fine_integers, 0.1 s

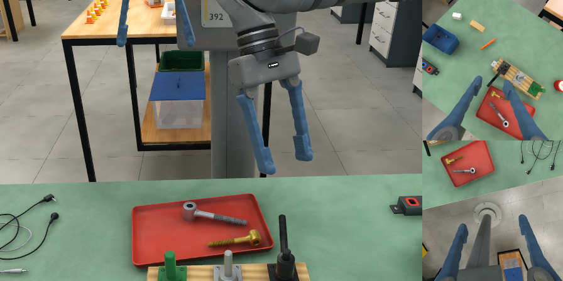R 382 -164 1151, 0 0 -100, 0 -100 0, 124. L 669 69 1056, 36 24 -90, 50 -86 -3, 52. Camera 1229 -17 1412, -86 -4 -50, -4 100 -1
38205,-16360,115081,-31412,38,9,12400,66861,6940,105581,-28319,-7515,-6384,5243

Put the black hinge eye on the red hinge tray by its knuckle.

38215,-16361,115072,-31395,37,14,12400,72930,6233,102040,-27704,-8523,-7437,5243
